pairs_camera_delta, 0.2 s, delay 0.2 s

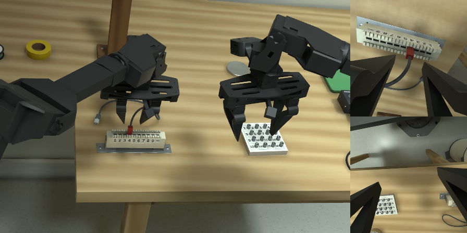R 140 25 1031, -10 76 64, -94 13 -31, 66. L -86 2 1191, -20 59 78, -97 -3 -23, 32. Camera 898, 16 -73 -66

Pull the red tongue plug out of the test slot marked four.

L: position x=-9 y=+17 z=+23 rotation rx=-0.9 ry=+1.0 rz=-0.7 grip=-7
